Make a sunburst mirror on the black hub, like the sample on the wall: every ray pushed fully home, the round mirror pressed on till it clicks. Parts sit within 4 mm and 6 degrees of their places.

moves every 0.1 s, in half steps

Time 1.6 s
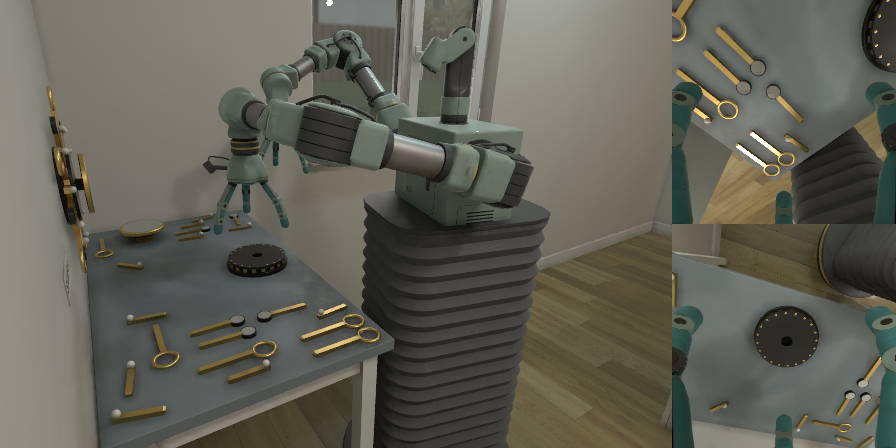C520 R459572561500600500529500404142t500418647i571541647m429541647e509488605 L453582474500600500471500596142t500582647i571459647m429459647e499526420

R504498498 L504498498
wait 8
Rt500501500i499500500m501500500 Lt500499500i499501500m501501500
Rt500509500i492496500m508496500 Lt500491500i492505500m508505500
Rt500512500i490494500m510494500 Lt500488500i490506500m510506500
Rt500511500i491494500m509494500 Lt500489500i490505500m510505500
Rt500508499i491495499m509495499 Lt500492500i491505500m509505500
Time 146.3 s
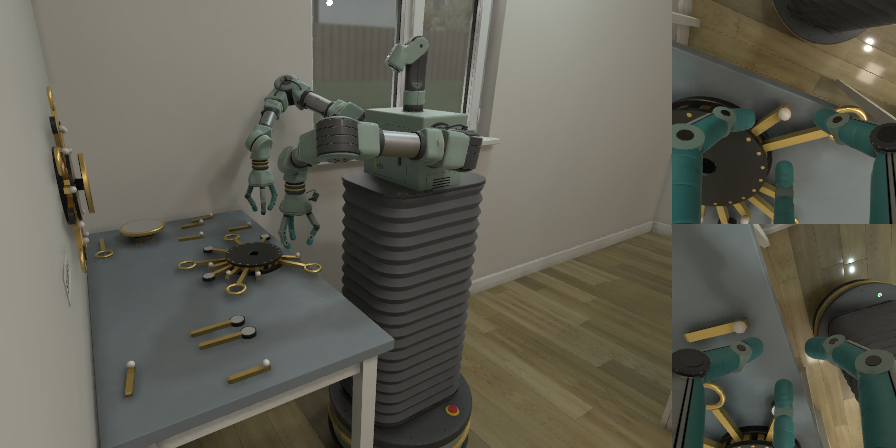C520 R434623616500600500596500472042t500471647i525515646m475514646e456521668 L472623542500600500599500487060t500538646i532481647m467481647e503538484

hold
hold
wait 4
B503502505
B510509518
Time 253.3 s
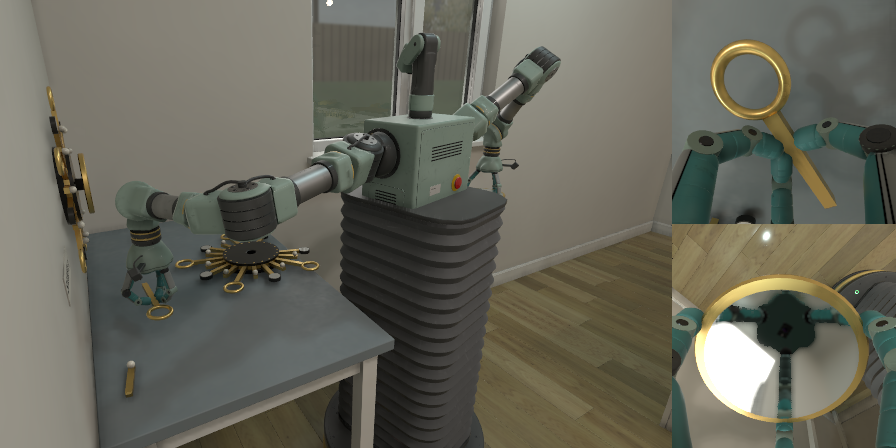C520 R646614642500600500430500428137t500421647i565538648m434539647e661499604 L399626458499600500419500441007t500517632i505494631m493494631e462561427

Rt502511503
Rt502511503 Li494511493
Rt502511503
Rt502511503
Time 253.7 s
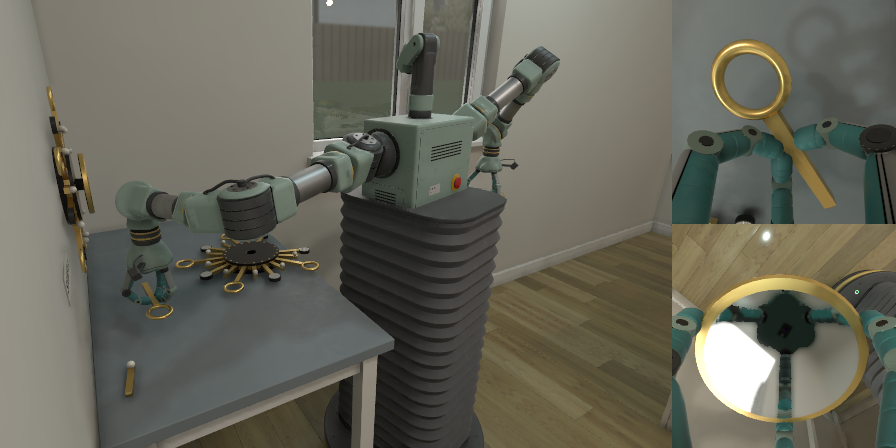C520 R646614642500600500430500428137t500421647i565538648m435539647e661499604 L399626459500600500419500441007t500517632i505494631m493494631e462561427

Rt502511503 L503500500500502500500
Rt502511503 L505504507500508500500
Rt502511503 L513510522500522500500
Rt502511503 L526518547500548500500
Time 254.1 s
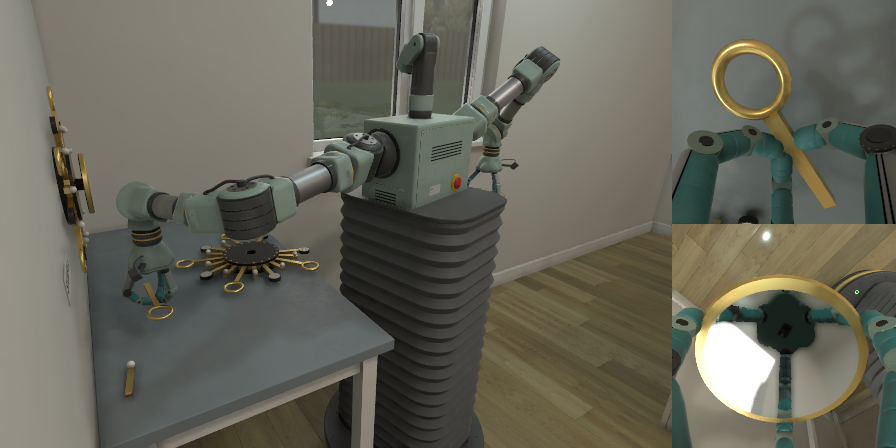C520 R646614642500600500430500428137t500421647i565538648m435539647e661499604 L400627460500600500417500445007t500517632i505494631m493494631e462561427

Rt502511503 L538520571500574500500
Rt502511503 L550516592500596500500e486494509
Rt502511503i478491503 L558510604500608500500e478490516
Rt502511503 L561504610500614500500e476492519
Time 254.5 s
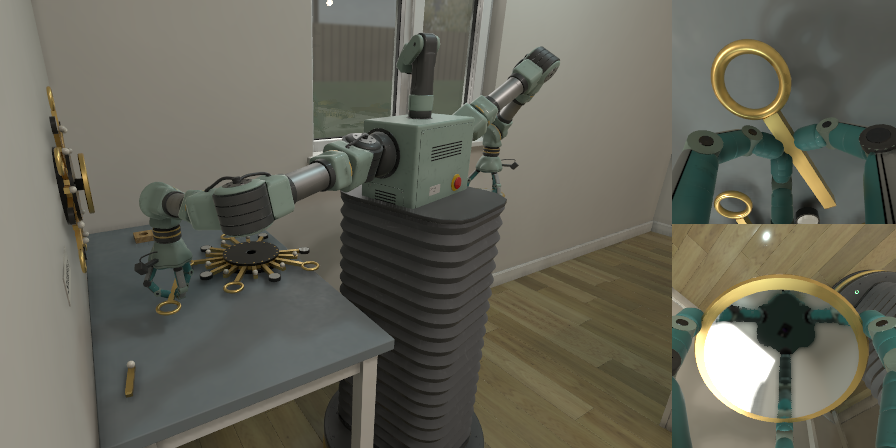C520 R646614642500600500430500428137t500421647i565538648m435539647e661499604 L407631473500600500401499490007t500517632i505494631m493494631e460560429

Rt502511503 L561500610500616500500
Rt502511503 L559498611500616500500
Rt502511503 L558498610501616499500
Rt502511503 L561498610501616499500
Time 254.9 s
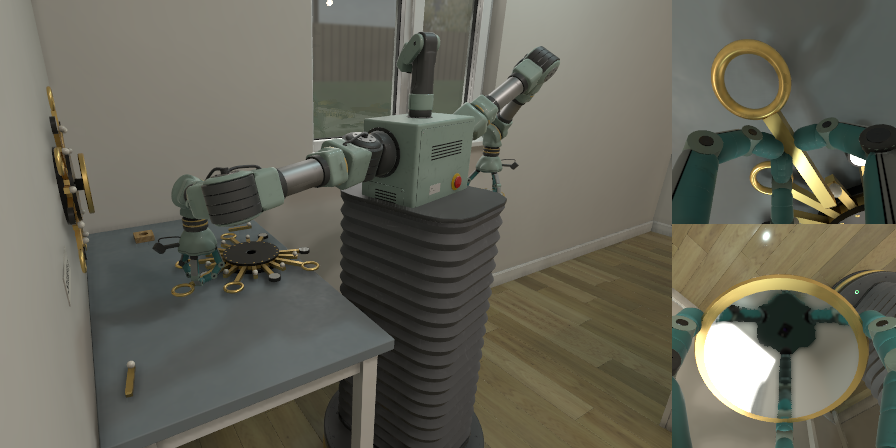C520 R646614642500600500430500428137t500421647i565538647m434539647e661498604 L416631492499600499416500554007t500517632i505494631m493494631e453556434

Rt502511503 L561496610501616499500
Rt502511503 L561496610500616500500
Rt502511503 L559496611500616500500
Rt502511503 L558498610501614499500i495512494
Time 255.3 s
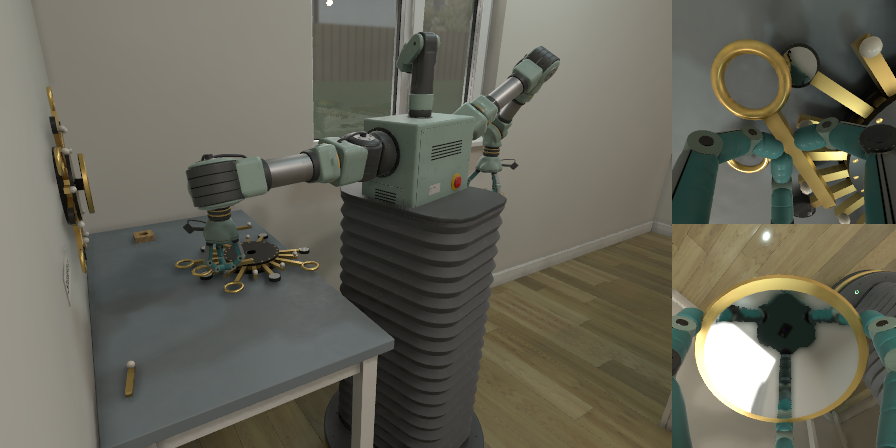C520 R646615642500600500430500428137t500421647i565538647m434539647e661498604 L426631510499600499468500595007t500517632i505494631m493494631e442553445

Rt502511503 L559498611501614499500
Rt502511503 L561498610501614499500e439476611
Rt502511503 L561498610501616499500t500490494i491508491e440470623
Rt502511503 L559496608500616500500
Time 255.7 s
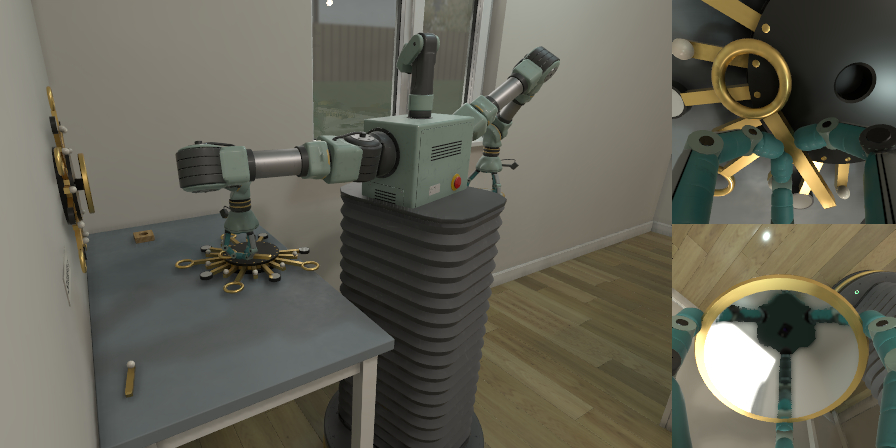C520 R646615642500600500430500428137t500421647i565538647m434539647e661499604 L436631529500600500533500594007t500518633i505494632m493494631e432549463

Rt502511503 L559496608500616500500
Rt502511503 L559498608500616500500
Rt502511503i478491504 L559498608501616499500
Rt502511503 L558498610501616499500
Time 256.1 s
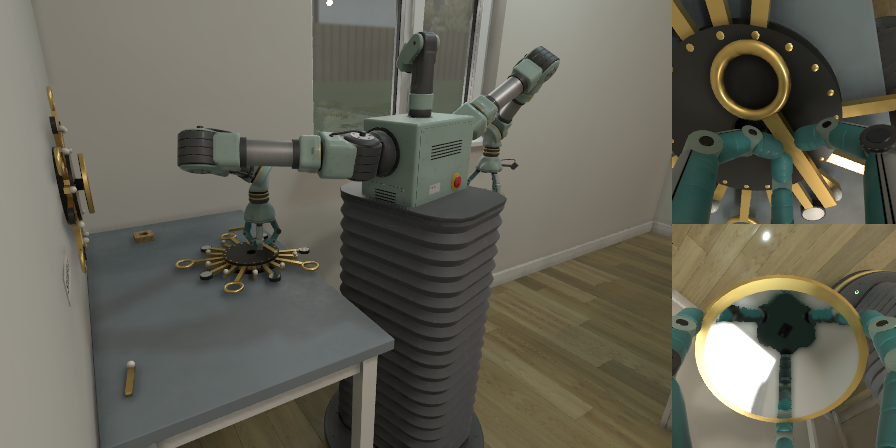C520 R646615643500600500430500428137t500421647i565538647m434539647e661498604 L445631548499600499585501553007t500517632i505494632m493494631e425545487

Rt502511503 L558498610501616499500e494472649
Rt503511503 L558498610501616499500e505474651
Rt503511503 L559498608500614500500
Rt503511503 L558502604500610500500
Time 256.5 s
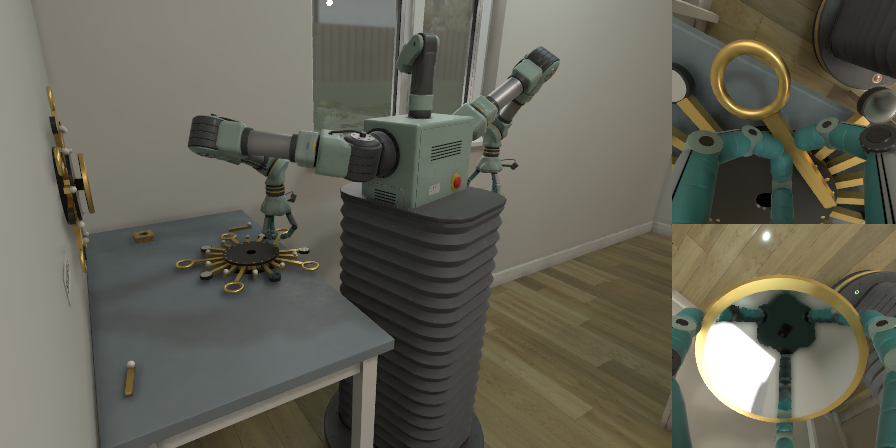C520 R646615643500600500430500428137t500421647i565538648m434539647e661499604 L455631566500600499599500489007t500517632i505494632m493494631e424541512

Rt503511503 L553508594501600499500
Rt503511503 L540522573501578499500
Rt503511503 L526532547501554499500
Rt503511503 L513534522
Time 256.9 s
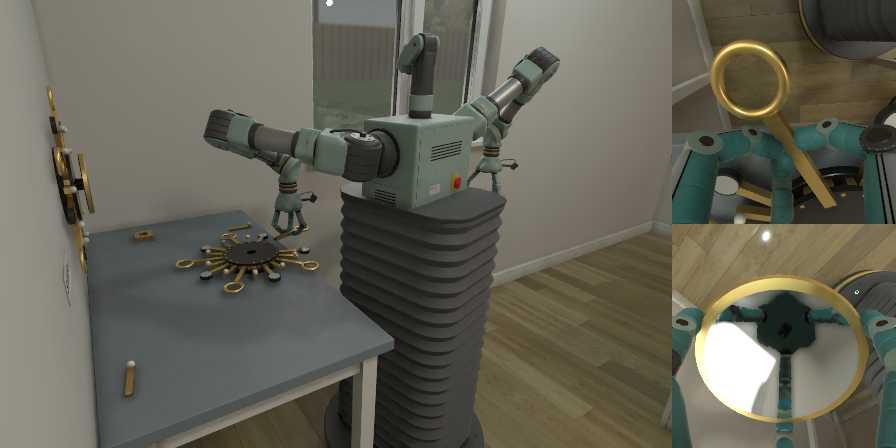C520 R646615643500600500430500428137t500421647i565538648m434539647e661499604 L463634580500600499582500443007t500517632i505494632m493494631e428540529

Rt503511503 L505528507
Rt503511503 L500516500
Rt503511503
Rt503511503
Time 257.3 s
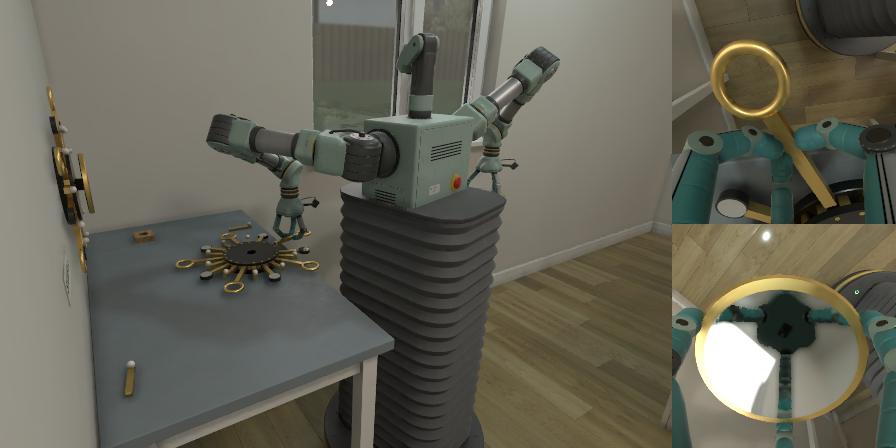C520 R646615643500600500430500428137t500421647i565538648m434539647e661499603 L463638582500600500579500439007t500517632i505494632m493494631e429543532

Rt503511503
Rt503511503
Rt503511503 L501498496500502500500
Rt503511503
Rt503511503
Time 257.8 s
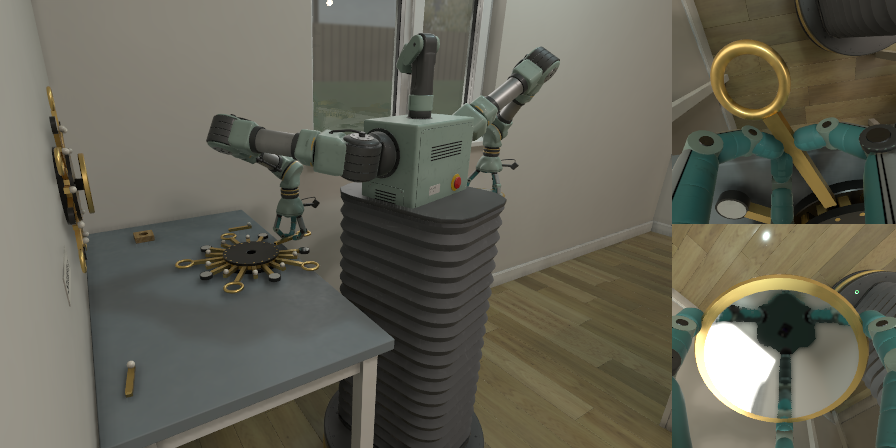C520 R646615643500600500430500428137t500421647i565538648m434539647e661499603 L463638581500600500579500438007t500517632i505494632m493494631e429543532

R498494496t503511503
Rt503511503
Rt503511503
Rt503511503
Rt503511503
Rt503511503
Rt503511503
Rt503511503 L497498497506500500500
Rt503511503 L493498496511498496500
Rt503511503 L491498495512498495500
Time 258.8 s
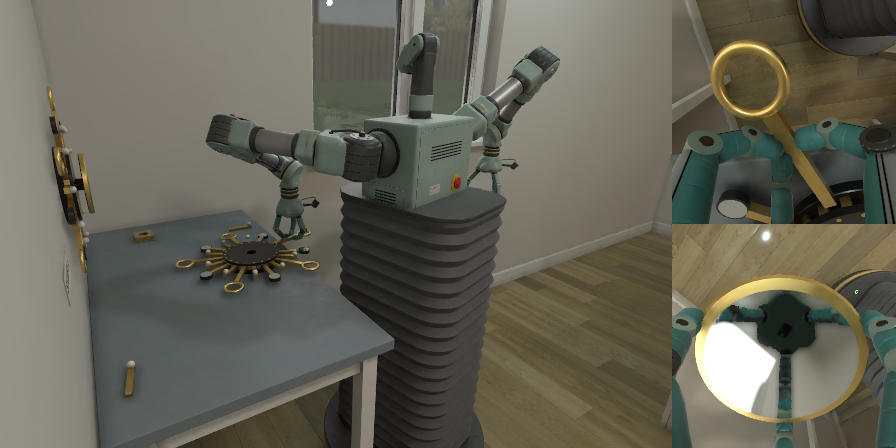C520 R646614643500600500430500428137t500421647i565538648m434539647e661498603 L463638582500600502579501438007t500517632i505494632m493494631e428543530

Rt503511503 L490498491
Rt503511503 L492500491
Rt503511503 L492504488
Rt503511503 L494506489
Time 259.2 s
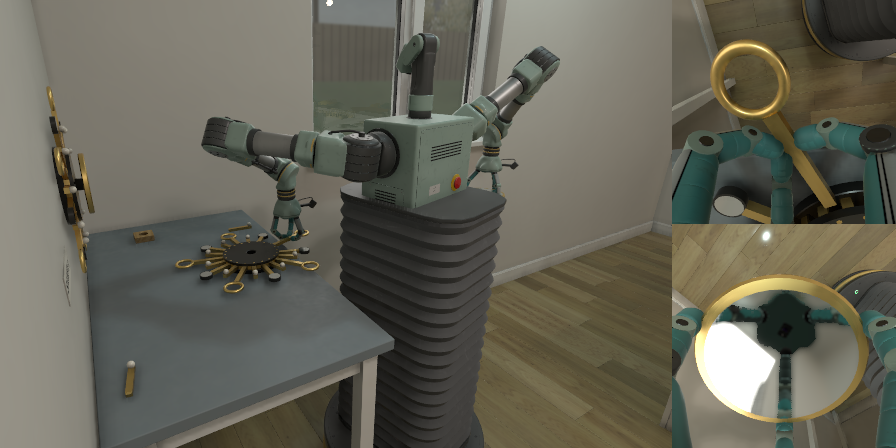C520 R646614642500600500430500428137t500421647i565538648m434539647e661498603 L461638581502600505579502439007t500517632i505494632m493494631e427544526

Rt503511503 L494506489
Rt503511503 L494504489
Rt503511503 L492500485
Rt503511503 L489496482
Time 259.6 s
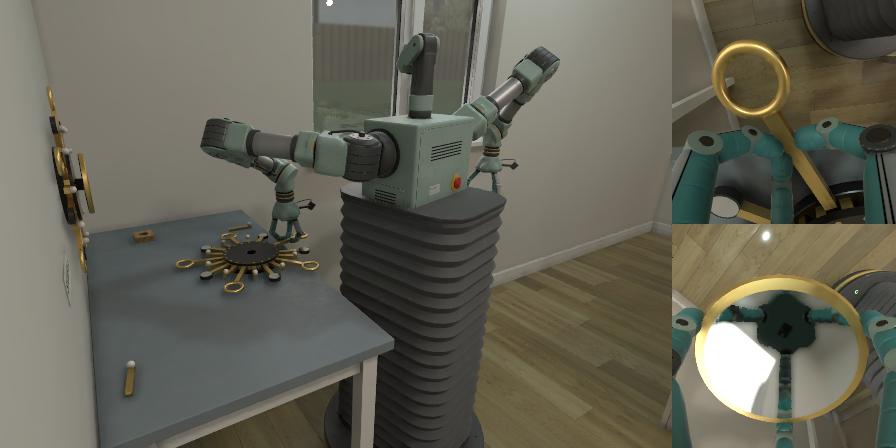C520 R646614643500600500430500428137t500421647i565538648m434539647e661498603 L460639579502600505579502439007t500517632i505494632m493494631e426545525

Rt503511503 L487494478
Rt503511503 L484494475
Rt503511503 L484496475
Rt503511503 L484498478
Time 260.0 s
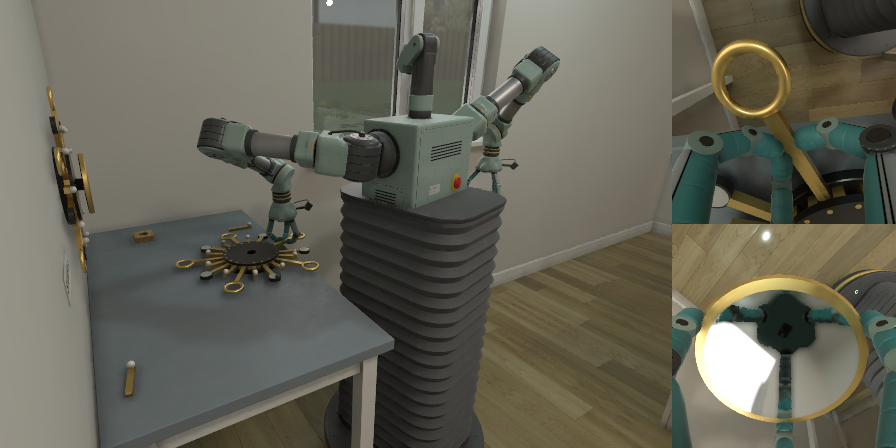C520 R646614642500600500430500428137t500421647i565538648m434539647e661498603 L458639576502600505579502439007t500517632i505494632m493494631e425544520

Rt503511503 L486498482
Rt503511503 L491498486
Rt503511503i478492504
Rt503511503
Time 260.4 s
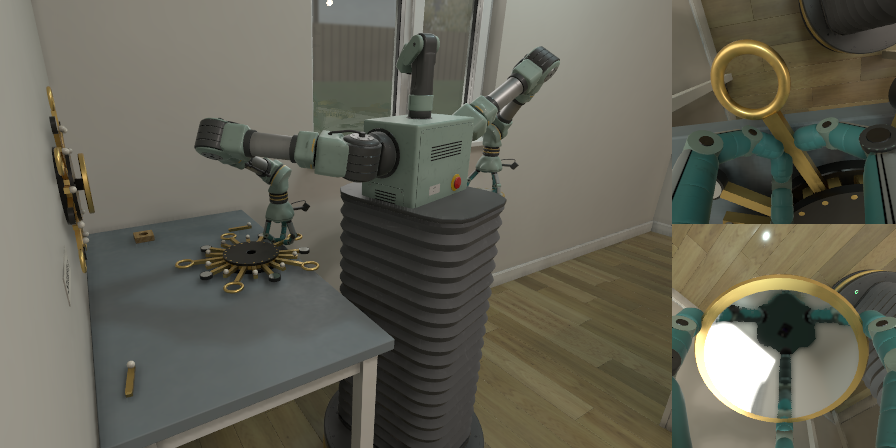C520 R646614643500600500430500428137t500421647i565538648m434539647e661498603 L456639574502600506579502439007t500517632i505494632m493494631e425544518

Rt503511503
Rt503511503
Rt503511503
Rt503511503
Rt503511503
Rt503511503 Lt500493496i494506494m506505495
Rt503511503 Lt500498499i498501499m501501499
Rt503511503 Lt500501500i501500500m499500500
Rt503511503 Lt500503500i502499500m498499500
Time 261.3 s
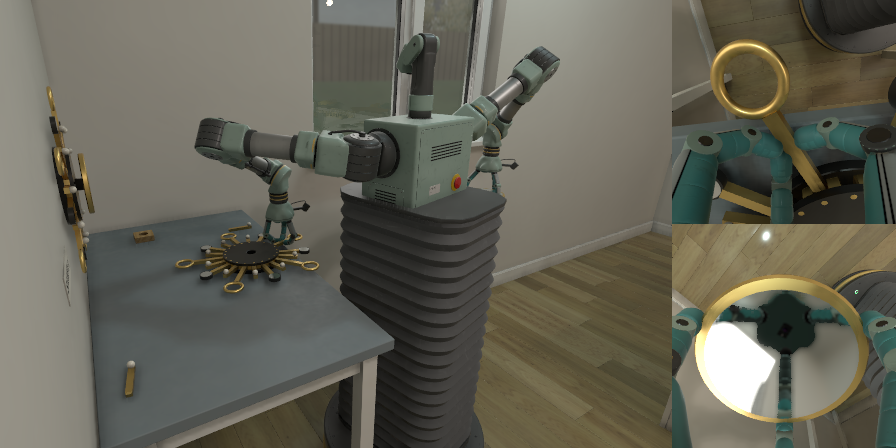C520 R646614643500600500430500428137t500421647i565538648m434539647e661498603 L456639574502600505579502439009t500518633i506493632m493493631e425544518

Rt503511503 Lt500504500i503498500m497498500
Rt503511503i478491503 Lt500505500i506497500m494497500
Rt503511503 Lt500508500i513494500m489495501
Rt503511503 Lt500503499i512496500m490496501
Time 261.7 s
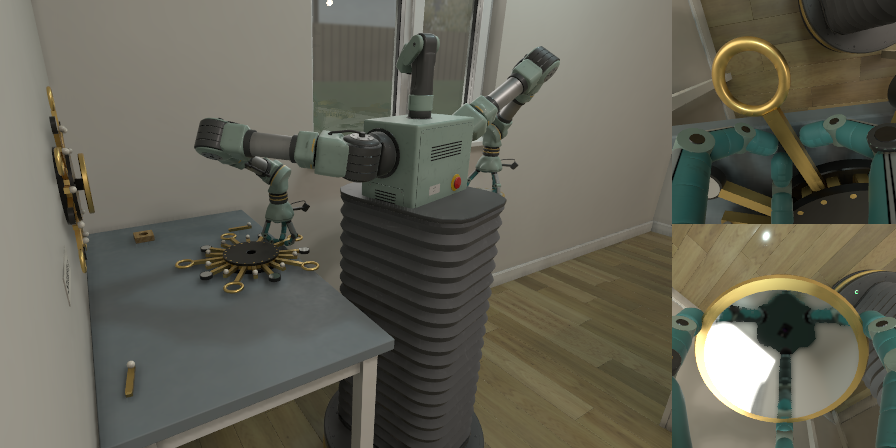C520 R646614642500600500430500428137t500421647i564538648m434539647e661498603 L456639573502600505579502439021t500524633i512490632m487490631e425544518

Rt503511503 Lt500500499
Rt503511503 Lt500498500i504499501
Rt503511503
Rt503511503 Lm499500500
Rt503511503
Rt503511503
Rt503511503 L501496499
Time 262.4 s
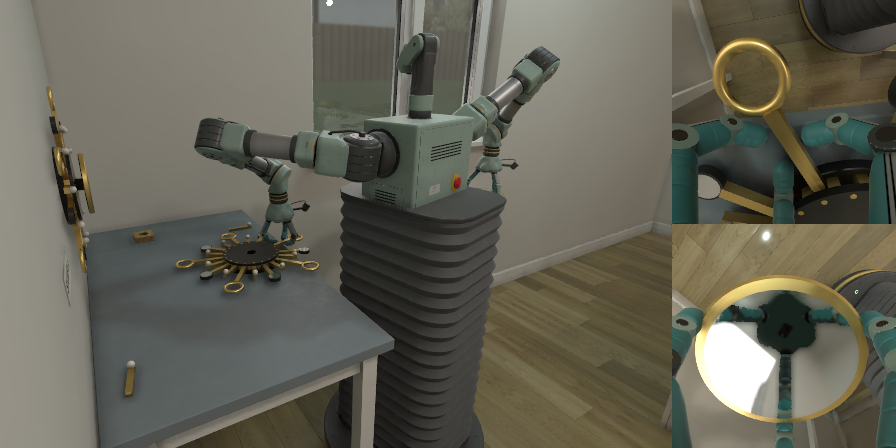C520 R646614642500600500430500428137t500421647i564538647m434539647e661499603 L456639574502600505579502439032t500524633i520488633m480488632e425544518

Rt503511503 L503490500
Rt503511503 L501480501
Rt503511503 L501464499497500503500
Rt503511503 L500448497495500503500
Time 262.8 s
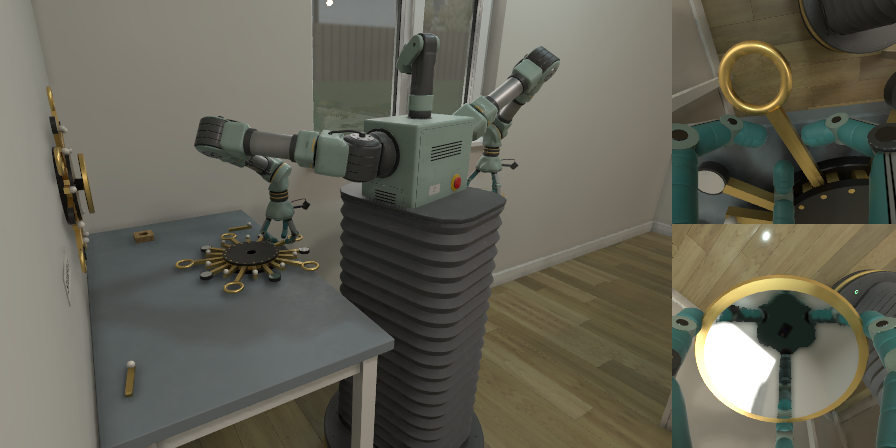C520 R646614643500600500430500428137t500421647i564538647m434539647e661499603 L456637574502600505579502439032t500524633i520488633m480488632e425542518

Rt503511503 L498436496492500503500
Rt503511503 L498438496492500503500
Rt503511503 L498456496
Rt503511503
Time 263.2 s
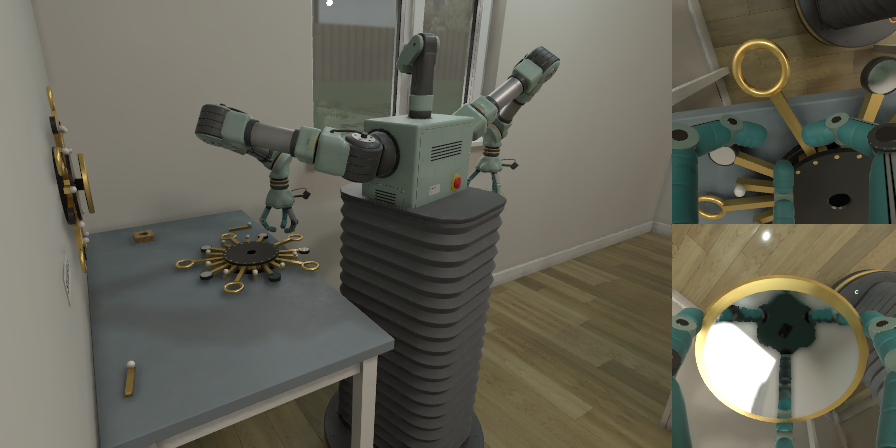C520 R646614643500600500430500428137t500421647i564538647m434539647e661498603 L456627574500600501579501439032t500524633i520488633m480488632e426535518

Rt503511503
Rt503511503
Rt503511503
Rt503511503
R501496496t503511503
Rt503511503
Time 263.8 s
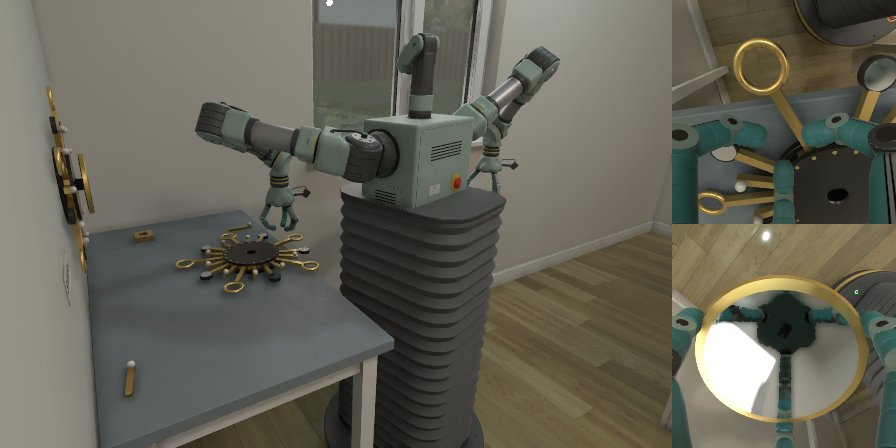C520 R646614642500600500430500428137t500421647i564538647m434539647e661498603 L456626573500600500579501439032t500524633i520488633m480488632e427534518

Rt503511503 L498500496
Rt503511503i479490504
Rt503511503
Rt503511503
Rt503511503i478491504
Rt503511503
Rt503511503
Rt503511503 Lt500503503i504499503m496498504
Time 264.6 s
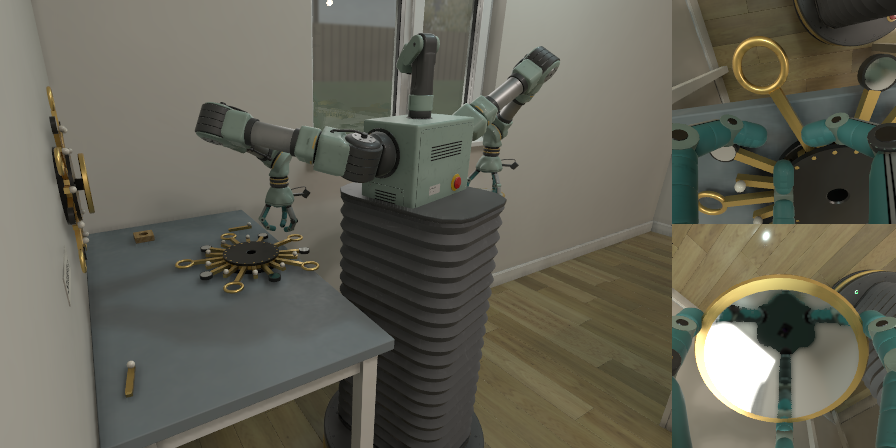C520 R646614642500600500430500428137t500421647i565538648m434539647e661498603 L456627573500600500579501439032t500524633i520488633m480488632e426535518

Rt503511503 Lt500518512i516491512m484491513
Rt503511503 Lt500536516i535480516m466480516
Rt503511503 Lt500548511i540477511m460477511
Rt503511503m521490504 Lt500537502i535480502m465480502
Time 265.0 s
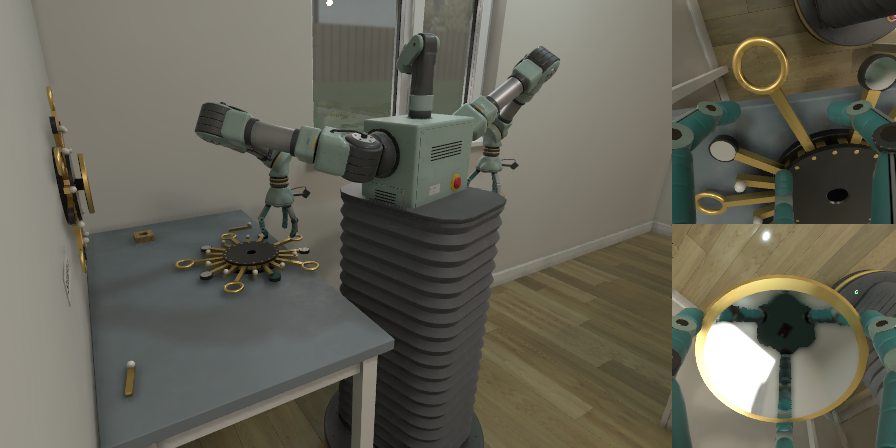C520 R646614642500600500430500428137t500421647i565538648m434539647e661498603 L456627573500600500579501439100t500558649i550471649m450471649e426535518

Rt503511503 Lt500524497i521488497
Rt503511503 Lm490495498
Rt503511503 Lm496498499
Rt503511503 Lt500499500i499501500m501500500
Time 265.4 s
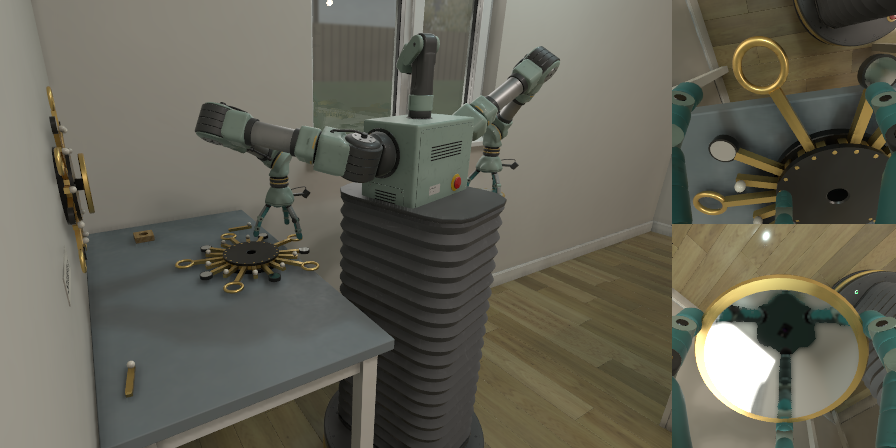C520 R646614642500600500430500428137t500421647i565538648m434539647e661498603 L456627573500600500579501439142t500582646i571459646m429459647e426535518

Rt503511503 L498498490500498500500t500485500i491505500m509505500
Rt503511503 L495498482500494500500i489506500m510506500
Rt503511503 L486500456499482501500i490506500m509505499
Rt503511503 L475502425499466501500t500494500i490506500m509505499
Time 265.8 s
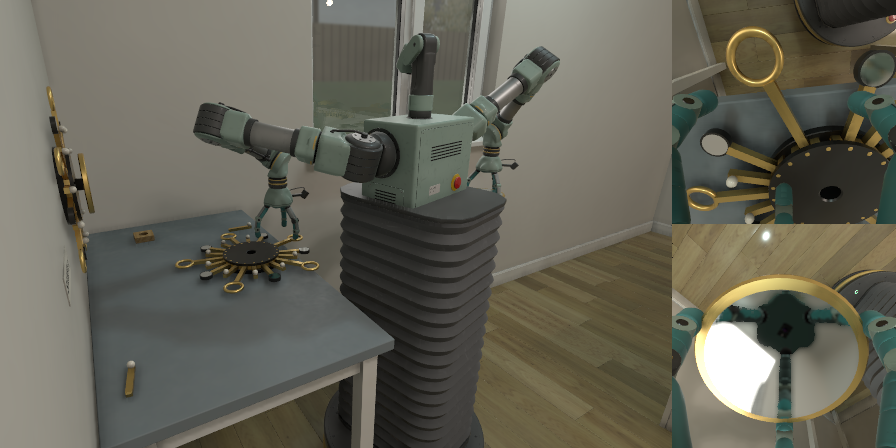C520 R646614642500600500430500428137t500421647i565538648m434539647e661498603 L455627570499600500582501443120t500567646i559466647m440466647e426535516

Rt503511503 L465502392497452503500i490506500m509505500e486518383
Rt503511503 L457500371499442504500t500496500i490506500m510506500e491528353
Rt503511503 L453500363499438504500t500495500i490506500m510506500e501542338
Rt503511503 L453500360500436506500t500493500i490506500m510506500e515542329
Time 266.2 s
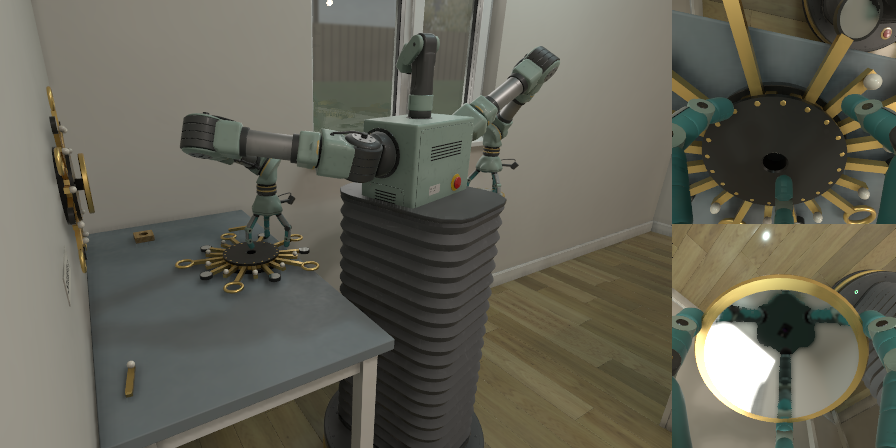C520 R646614642500600500430500428137t500421647i565538648m434539647e661498603 L447627549498600499596502473098t500561647i547473647m452472647e424539494

Rt503511503 L453500360499436507500t500492500i490506500m510506500e529548328
R500496500499500499500t503511503 L453498360499436507500t500492500i490506500m510506500e545544331
Rt503511503 L453498360499436507500t500492500i490506500m510506500e561544335
Rt503511503 L453498360499436507500t500492500i489506500m510506500e574544341
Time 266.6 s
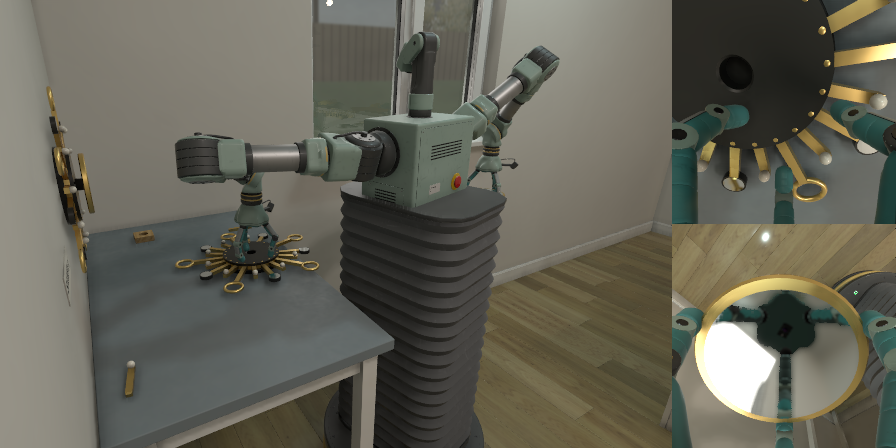C520 R646614642500600500430500428137t500421647i565538648m434539647e661498604 L439627526494600498599506509074t500551647i536480647m464479647e431546465

R500498497t503511503 L453500360499438507500t500491500i489506500m510506500
Rt503511503 L453498360499438507500t500488500i495503500m510506500
Rt503511503 L452498361502436507500t500488500i495503500m505503500
Rt503511503 L452498361502436507500t500488500i497502500m504502500
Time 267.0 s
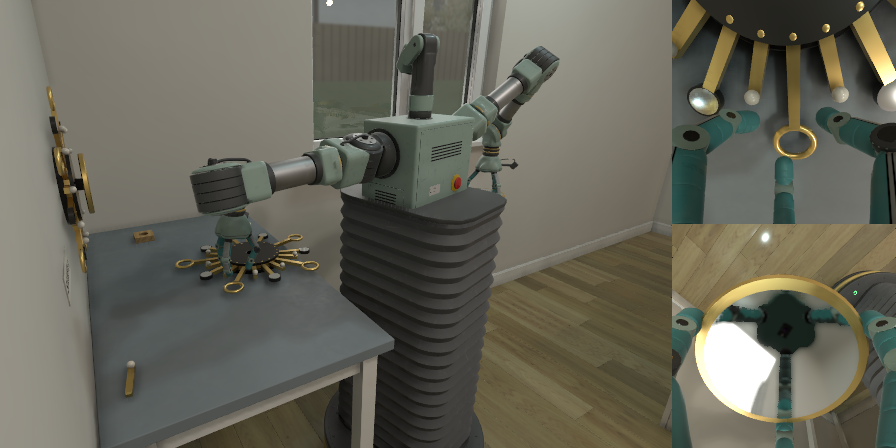C520 R646614642500600500430500428137t500421647i565538648m434539647e661498604 L431627503492600496589509544051t500538647i527484647m473485647e447555440

Rt503511503 L452498361503436508500t500499499i497502499m503501499
Rt503511503 L453498360501438508500t500495498i491505497m509505497
Rt503511503 L453498360502436510500t500495500i499500500m501501500
Rt503511503 L453498360502436510500t500494499i495503498m504503498
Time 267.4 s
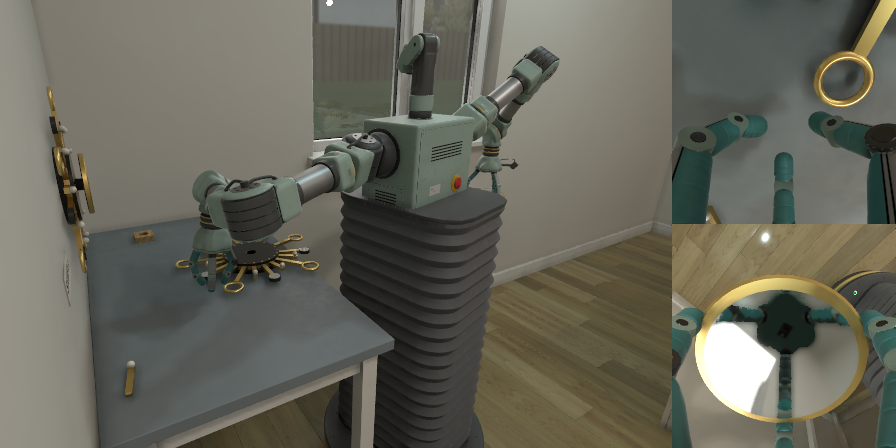C520 R646614642500600500430500428137t500421647i565538648m434539647e661498604 L423627480490599494567511574039t500531646i522487646m478487646e464561426

Rt503511503 L453498360502436510500t500501501i503498501m496498501e582524455
Rt503511503 L453500360502438510500t500499501m497498501e570522466
Rt503511503 L453500360505438510500e559524475
Rt503511503 L452500361505438510500i502499501e550520480
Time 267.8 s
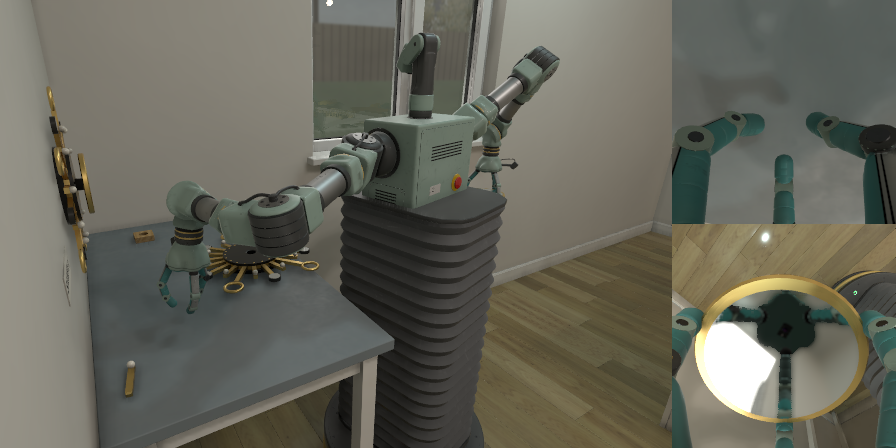C520 R646614642500600500430500428137t500421647i565538648m434539647e661498604 L415627457487599493536512593042t500530647i524486646m475486646e477564419

Rt503511503 L452498361506436511500e539518486
Rt503511503 L453498363505436512500e528520493
Rt503511503 L455498364505438512500e520520496
Rt503511503 L456500368506440511500e507520501
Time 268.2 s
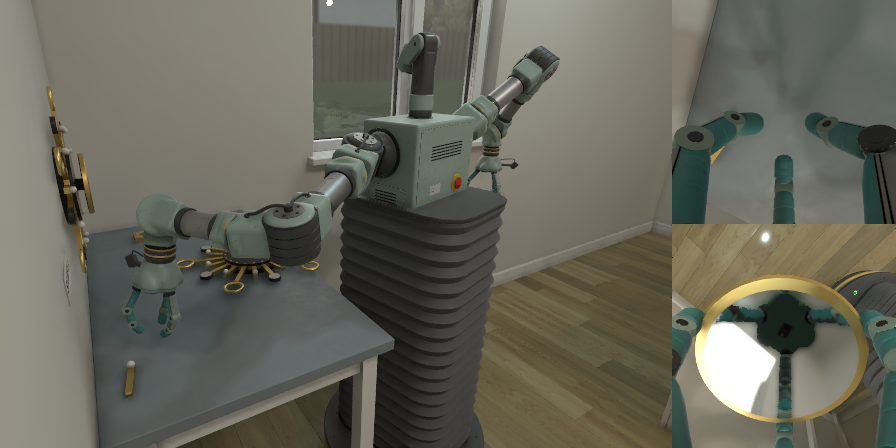C520 R646614642500600500430500428137t500421647i565538648m434539647e661498604 L407627434484598491499509600042t500529647i525486647m475486646e482568417

Rt503511503 L462506389505450510500e500514503
Rt503511503 L472510417505462507500e496512504
Rt503511503 L484512451502478504500e496512504
Rt503511503 L493510478
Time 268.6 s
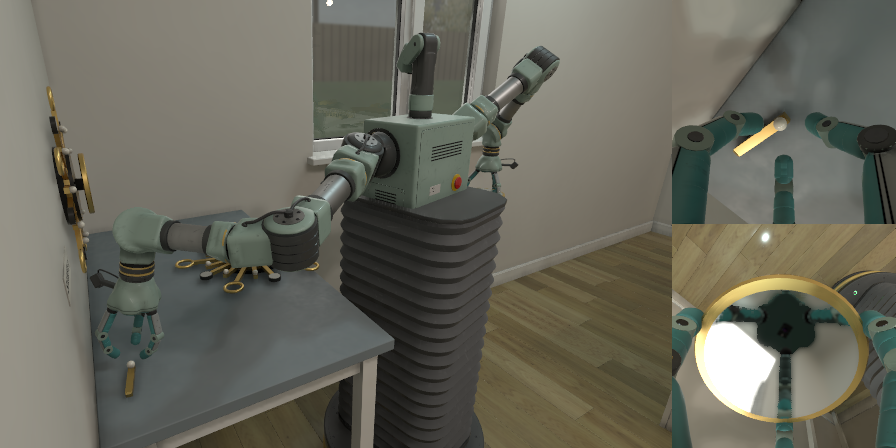C520 R646614642500600500430500428137t500421647i565538648m434539647e661498604 L402629420483598491478506597042t500529647i525486647m475486646e482570418

Rt503511503 L498506493
Rt503511503
Rt503511503
Rt503511503
Rt503511503
Rt503511503
Rt503511503
Rt503511503
R503498503t503511503 L501498501
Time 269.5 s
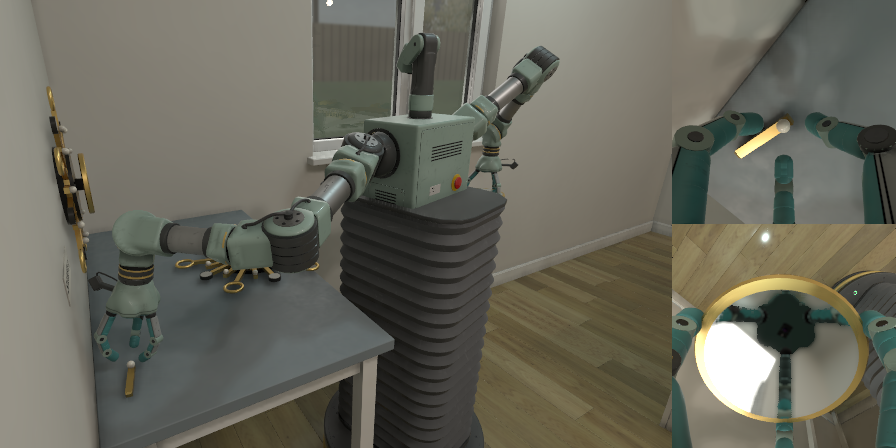C520 R646614642500600500430500428137t500421647i565538648m434539647e661498604 L402630420482598490478506597042t500529647i525486647m475486646e482571418

R503500503t503511503 L502498504
Rt503511503
Rt503511503
Rt503511503
Rt503511503
Rt503511503
Rt503511503 L500504497t500494500i496503500m504502500
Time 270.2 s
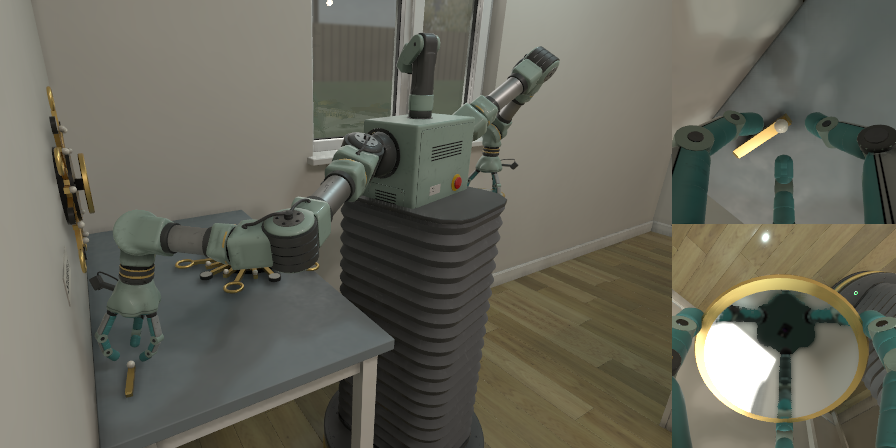C520 R646615642500600500430500428137t500421647i565538648m434539647e661499605 L402630420483598490478506597042t500529647i525486647m475486646e482571418

Rt503511503 L498520493499500501500
R501498501501500501500t503511503 L498536490t500494500i495502500m504502500
Rt503511503 L498538490499498501500t500494500i495502500m504503500
Rt503511503 L498530493t500494500i495502500m504503500
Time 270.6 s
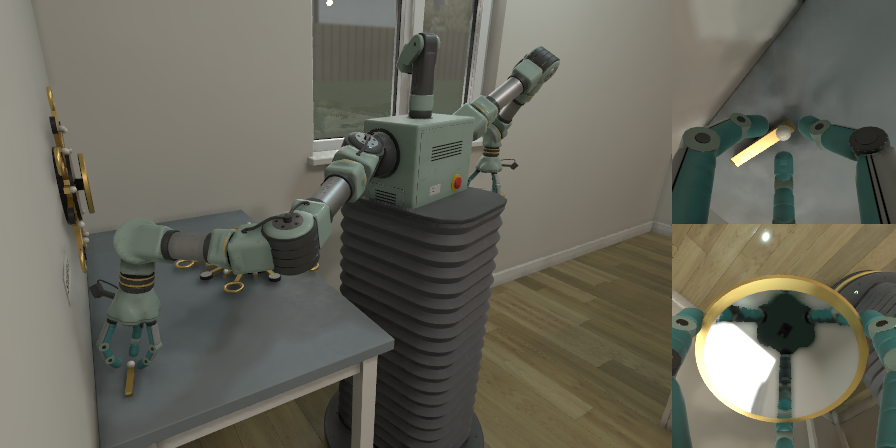C520 R646615642500600500430500428137t500421647i565538648m434539647e661499604 L402635419482598489477506597031t500522647i520488647m479488647e482573419

R500496500t503511503 Lt500494500i496503500m504503500
Rt503511503 Lt500494500i495503500m504502500
Rt503511503 Lt500494500i495503500m504502500
Rt503511503 L500498500t500494500i495503500m504502500
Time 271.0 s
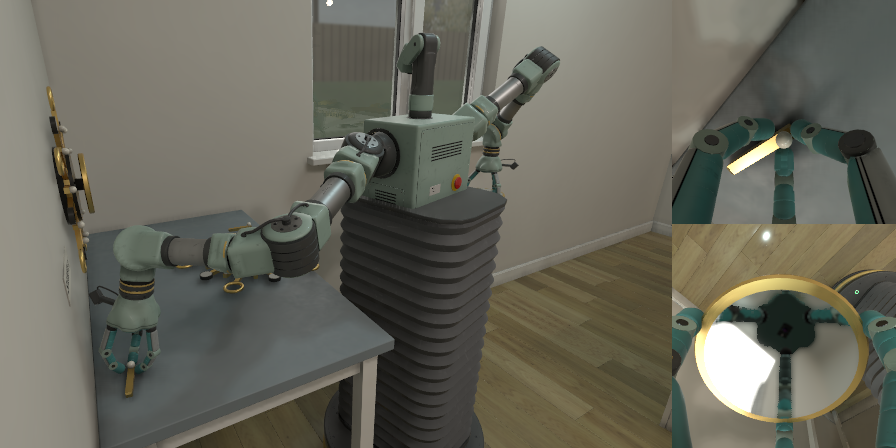C520 R646614642500600500430500428137t500421647i565538648m434539647e661499604 L401637419482598489477507597018t500515647i515491647m484491647e482574419

Rt503511503 Lt500494500i495503500m504502500
Rt503511503 Lt500494500i495503500m504502500
Rt503511503 Lt500497498i497502498m503501498
Rt503511503 L501496501t500493495i489506493m510506494
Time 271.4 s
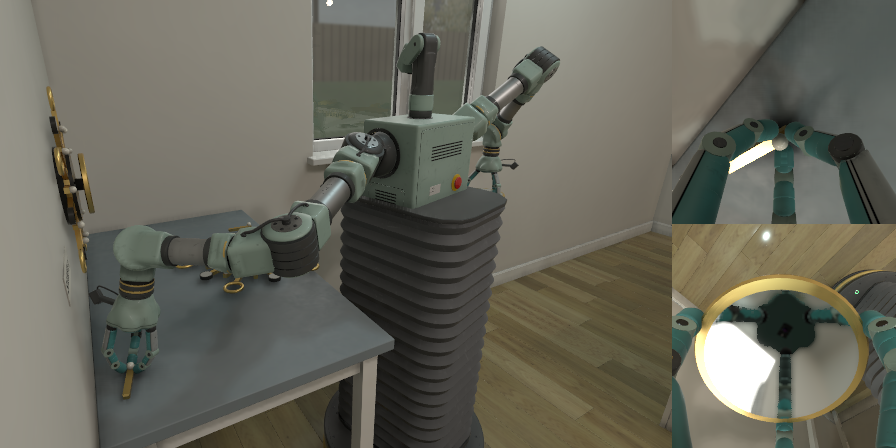C520 R646614642500600500430500428137t500421647i565538648m434539647e661499604 L401637419482598489477507597011t500510648i512493648m486492647e481574419

Rt503511503 L503488500t500488492i482510488m517510489
Rt503511503 L504478501t500486492i481510487m519511488
Rt503511503 L504470501t500487493e503492497
Rt503511503 L503462505e503490497
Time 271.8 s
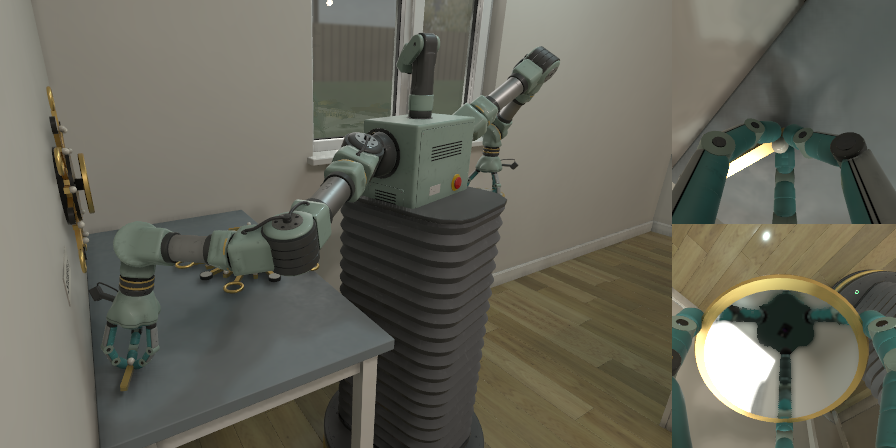C520 R646614642500600500430500428137t500421647i565538648m434539647e661499604 L402634419482598489477507597003t500504644i510496645m488495645e482572418

Rt503511503 L505452512500502500500t500493496i482506490m518506490e501484496
Rt503511503 L509450532500504500500t500493496i486507491m514506492e502480494
Rt503511503 L521458567501508499500t500507504i504497503m496496503e505484494
Rt503511503 L523474574501510499500t500503504i499500502m500498503e507492495
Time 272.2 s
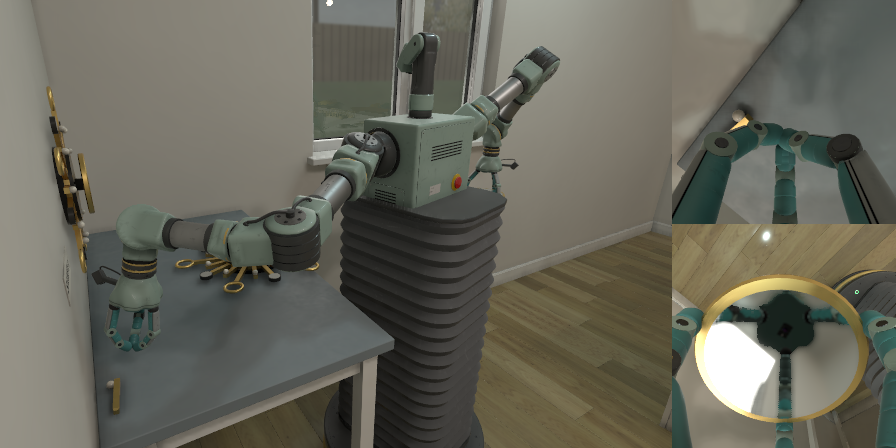C520 R646614642500600500430500428137t500421647i565538648m434539647e661499604 L403627423482598490478506597000t500503643i509496645m490496644e483570418

Rt503511503 L518486556t500502504m501499503
Rt503511503 Lt500498501m503501501
Rt503511503 L503498505500500500500t500498500i495502500m504503500
Rt503511503 Li495503499m505503499
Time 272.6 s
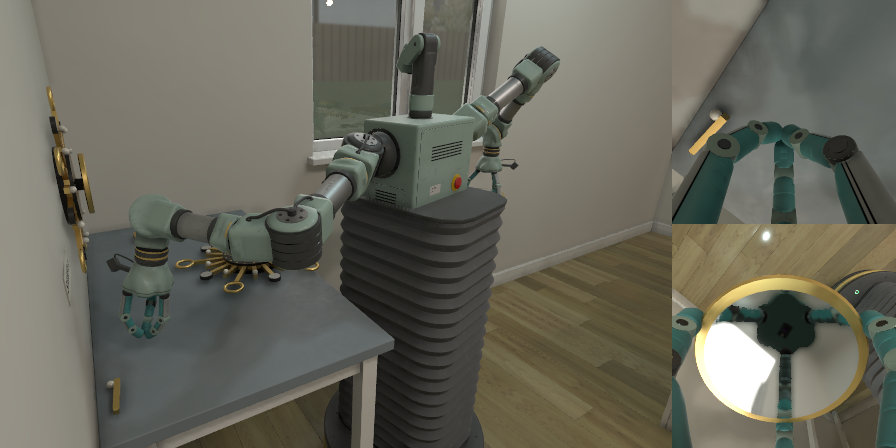C520 R646614643500600500430500428137t500421647i565538648m434539647e661499604 L405626430482598490482506598002t500505647i509495647m491495647e483569417

Rt503511503 Li496502499
Rt503511503 Lt500495497i494503496m506503496
Rt503511503 Lt500493497i496502498m504502498
Rt503511503 Lt500486496i497501500m500500502
Rt503511503 Lt500474492i502496505m496499506
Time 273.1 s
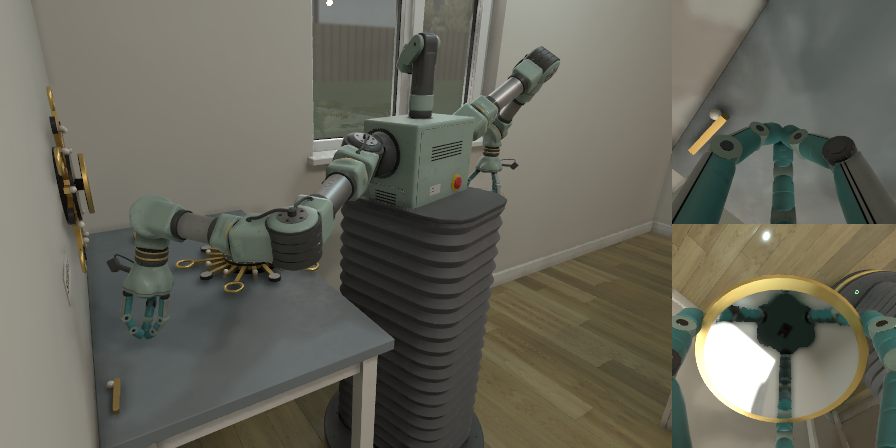C520 R646614642500600500430500428137t500421647i565538648m434539647e661499604 L405626430482598490482506598000t500504647i508494648m492494648e483569417

Rt503511503 Lt500467486i503495506m489495508
Rt503511503 Lt500470485i503497504m495500505
Rt503511503 Li501499502m500501501
Rt503511503 Lt500494496m502502500
